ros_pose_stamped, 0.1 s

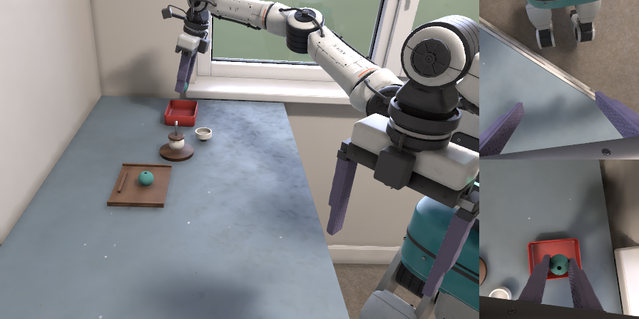R 92 -875 104, 11 -20 -97, -84 -55 2, 33. L 366 -74 193, 0 0 -100, 0 100 0, 128. Base. Camera 782 78 555, -61 -61 -51, -73 68 6
right_pose: {position: {x: 0.0925, y: -0.8751, z: 0.1043}, orientation: {x: 0.875, y: -0.470, z: 0.098, w: 0.064}}
right_gripper: {position: 0.0330}
left_pose: {position: {x: 0.3656, y: -0.0740, z: 0.1931}, orientation: {x: 0.000, y: -1.000, z: 0.000, w: 0.000}}
left_gripper: {position: 0.1280}
base: {forward: 0.0000, left: 0.0000, turn_left: 0.000}

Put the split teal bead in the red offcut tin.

right_pose: {position: {x: 0.0890, y: -0.8797, z: 0.0855}, orientation: {x: 0.850, y: -0.513, z: 0.104, w: 0.064}}
right_gripper: {position: 0.0000}
left_pose: {position: {x: 0.3654, y: -0.0739, z: 0.1932}, orientation: {x: 0.000, y: -1.000, z: 0.000, w: 0.000}}
base: {forward: -0.0001, left: 0.0000, turn_left: 0.000}
